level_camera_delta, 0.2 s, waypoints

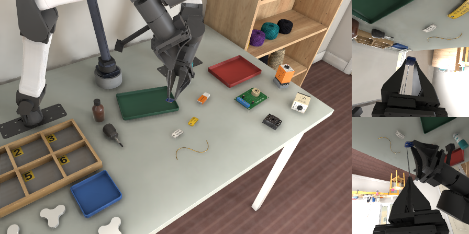R 21 463 656, 56 83 3, -7 1 100, 1. L 37 593 684, -32 55 -77, 92 0 -39, 21. Camera 710, 6 71 70, 100 -8 0

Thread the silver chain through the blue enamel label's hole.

R500500500500500500500 L500498500500500500490
